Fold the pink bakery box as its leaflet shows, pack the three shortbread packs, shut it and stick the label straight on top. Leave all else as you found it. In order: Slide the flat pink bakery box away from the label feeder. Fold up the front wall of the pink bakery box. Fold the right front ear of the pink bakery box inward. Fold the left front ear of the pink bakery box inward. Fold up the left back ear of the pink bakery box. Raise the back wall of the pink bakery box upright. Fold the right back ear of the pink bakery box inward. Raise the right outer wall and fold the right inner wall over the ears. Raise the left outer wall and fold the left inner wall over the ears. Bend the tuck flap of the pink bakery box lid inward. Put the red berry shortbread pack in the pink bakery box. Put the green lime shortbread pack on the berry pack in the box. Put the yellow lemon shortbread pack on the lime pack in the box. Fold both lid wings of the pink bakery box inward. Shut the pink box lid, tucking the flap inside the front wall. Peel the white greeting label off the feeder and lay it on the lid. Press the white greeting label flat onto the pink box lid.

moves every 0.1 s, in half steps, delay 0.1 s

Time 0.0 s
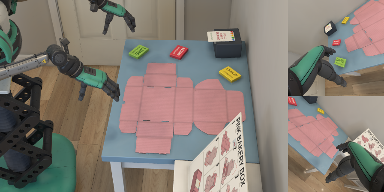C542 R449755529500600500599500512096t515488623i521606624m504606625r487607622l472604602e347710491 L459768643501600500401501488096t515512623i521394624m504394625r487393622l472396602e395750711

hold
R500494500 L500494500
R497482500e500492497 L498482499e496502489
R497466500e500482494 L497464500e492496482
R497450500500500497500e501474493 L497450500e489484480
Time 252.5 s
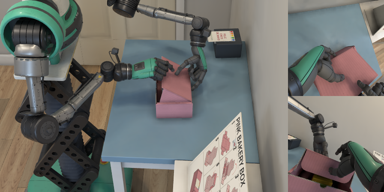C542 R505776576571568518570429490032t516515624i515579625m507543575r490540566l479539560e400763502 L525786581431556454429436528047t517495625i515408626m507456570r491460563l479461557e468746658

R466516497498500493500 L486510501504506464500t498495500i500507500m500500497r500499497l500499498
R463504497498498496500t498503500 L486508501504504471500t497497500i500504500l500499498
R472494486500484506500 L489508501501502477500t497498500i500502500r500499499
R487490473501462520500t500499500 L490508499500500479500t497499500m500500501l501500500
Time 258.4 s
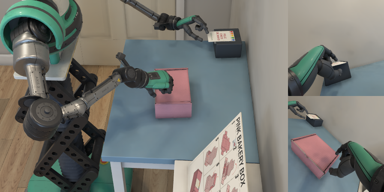C542 R502775556517595525591475533032t515514624i515579625m507543575r490540566l479539560e418723470 L552789659563540434447585500018t515476624i515431626m507456574r490460566l478461560e443745696

L535502496
L517500499500500500500
hold
hold
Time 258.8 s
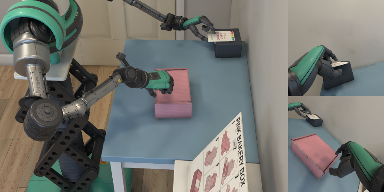C542 R502775556517595525591475533032t515514624i515579625m507543575r490540566l479539560e418723470 L557790658563540434447585501018t515476624i515431626m507456574r490460566l478461560e448746692

hold
hold
Lt500499500i500502500
Lt500495500i500506500
hold
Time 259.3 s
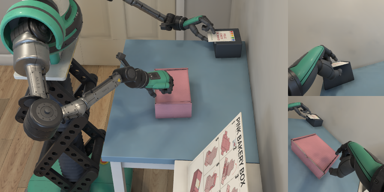C542 R502775556517595525591475533032t515514624i515579625m507543575r490540566l479539560e418723470 L557790658563540434447585501015t515475624i515433626m507456574r490460566l478461560e447746692

Lt500495500i500506500
Lt500496500i500506500
Lt500496500i501506500
Lt500496500i501507500
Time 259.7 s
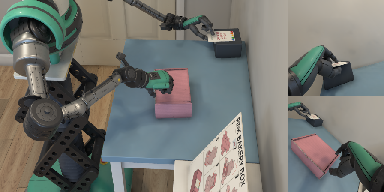C542 R502775556517595525591475533032t515514624i515579625m507543575r490540566l479539560e418723470 L557790658563540434447585501006t515469624i516440626m507456574r490460566l478461560e447746692

Lt500496500i501507500
Lt500496500i501507499
Lt500496500
Lt499495500
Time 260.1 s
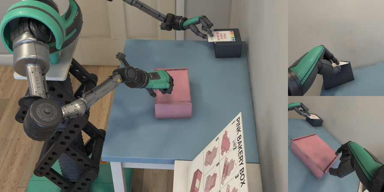C542 R502775556517595525591475533032t515514624i515579625m507543575r490540566l479539560e418723470 L557790658563540434447585501000t515465624i517448626m507456574r490460566l478461560e447746692

L497490500t500499500
L497478500t500495498i501506498m500500499r500500499l501500499
L494460500t501495498i501507498m500500497r500500497l501500497
L489446501t501494498i501507498
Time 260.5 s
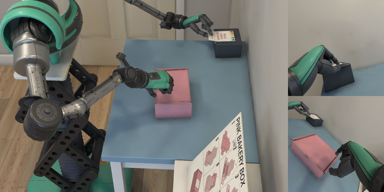C542 R502775556517595525591475532032t515514624i515579625m507543575r490540566l479539560e418723470 L557786658563540434447585500000t514463624i517450625m507456573r490460565l479461559e445744696

L478422504m500500497r500500497l501500497
L468398504t501493498i501507498m500500497r500500497l501499497
L456410496t501492498m500500497r500500497
L446444486t501491497i501508497m500500497r500500497l500500498e455456546
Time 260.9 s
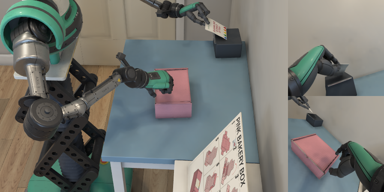C542 R502775556517595525591475533032t515514624i515579625m507543575r490540566l479539560e418723470 L551769659564541434447585501000t515462624i518451625m507456569r491460561l479460555e436735708

L436476464t501490497i501508497m500500497r500500497l500500498e460472531
L432488441t501489496i501509496m500500497l500500498e460484521
L423494412i501508497m500500497r499499498l500499498e461500511
L417494394t502489496m500500497
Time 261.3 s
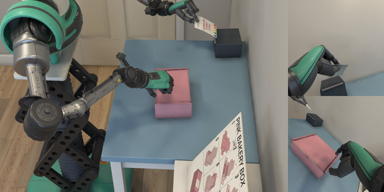C542 R502775556517595525591475533032t515514624i515579625m507543575r490540566l479539560e418723470 L537765647563540434447585501000t514462624i517451625m507456565r490460558l479460552e427731713

L414496379t502490497i502509496m500499498l500499499
L414496370500500500500t502491497m500499498r500498499l500499499
L415496366t501492498i501507497
L416498364t501496499i500504499e457580449
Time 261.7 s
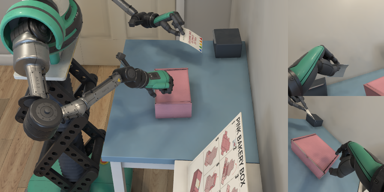C542 R502775556517595525591475533032t515514624i515579625m507543575r490540566l479539560e418723470 L520764622563540434446584500000t515461624i518451625m507455563r490458556l478459551e419741708

L424498371m500500502r500499501l500500501e456580438
L429498380t501497499e457576431
L439496400i501505498m500501503r500500502l500500502e460562433
L447500417i500504499e466548442
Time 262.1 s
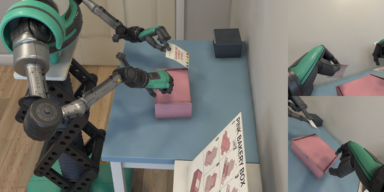C542 R502775556517595525591475533032t515514624i515579625m507543575r490540566l479539560e418723470 L506764598564540434447585500000t514462624i517451625m507455565r490458558l478459552e410756695

L468498448e480528462
L486500477500500500500m500500501e493510483
Le501502498
Ll501501501
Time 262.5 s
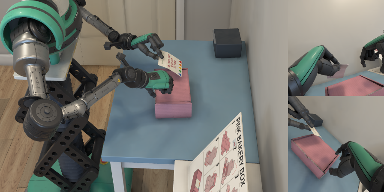C542 R502775556517595525591475533032t515514624i515579625m507543575r490540566l479539560e418723470 L502763591564540434447585500000t514462624i517451625m507456566r490458559l478459553e407760690

hold
hold
R547490504497484500500 L501512474
R593482509493468499500 L502526452
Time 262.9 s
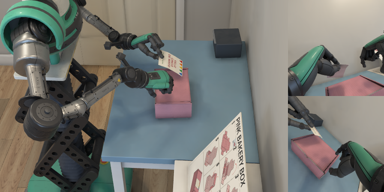C542 R504775556516596525590476536032t515514624i515579625m507543575r490540566l479539560e420724471 L502764590564540434447585500000t514462624i517451625m507456566r490458559l479460554e408761689

R620474514491462498500 L504538443
R612480517491468498500 L505542454
R582494536497480497500 L502548473
R551510557 L498554490
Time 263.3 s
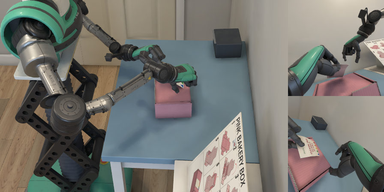C542 R526771561512597523580477555032t515514624i515579625m507543575r490540566l479539560e437726479 L503772580564540434447585500000t514462624i517451625m507456566r490458559l479460554e411765681

R527522573 L497554500
R518524574498502499500e543524545 L497548503
R511518549 L499530502
hold
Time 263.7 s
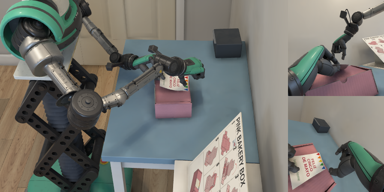C542 R530776574512597523580477556032t515514624i515579625m507543575r490540566l479539560e446731488 L502782580564540434447585500000t514462624i517451625m507456566r490458559l479460554e414765681

R500500500
hold
hold
R503510537500498500500
